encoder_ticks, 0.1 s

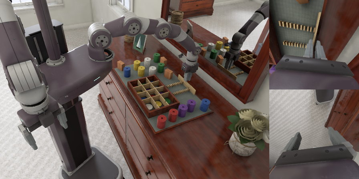R joints 16 -2 11 126 0 45 -16, 319 -262 361, 0 0 -100, 0 100 0, 94. L joints 57 75 17 38 0 50 -82, 354 645 72, 0 0 -100, 42 91 0, 13. Torso joints 949. Base. Camera 761 -384 877, -48 58 -65, 76 65 2
2232,2023,2177,3482,2048,2559,1864,94,2699,2897,2246,2480,2047,2614,1116,13,949,0,0,2048

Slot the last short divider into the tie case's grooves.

2231,2023,2177,3482,2048,2559,1865,94,2699,2935,2234,2456,2047,2612,1116,13,949,0,0,2048
